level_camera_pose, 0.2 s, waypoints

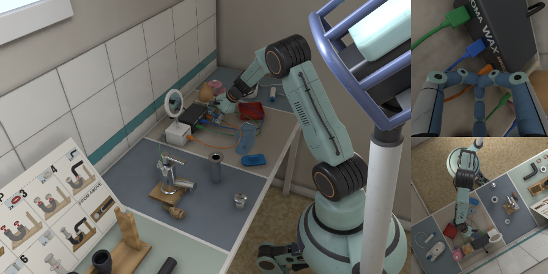R 6 824 1183, -52 82 24, 2 -27 96, 0, tips 0 -9 133, 4 3 130, -9 5 133. Base. Camera 855, -2 62 78, 100 3 0
R502706546448582524502473596000t500500500i500500500m500500500 B500500500

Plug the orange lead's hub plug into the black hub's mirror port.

R500706547448582524502473596001t500513490i487492488m518490484
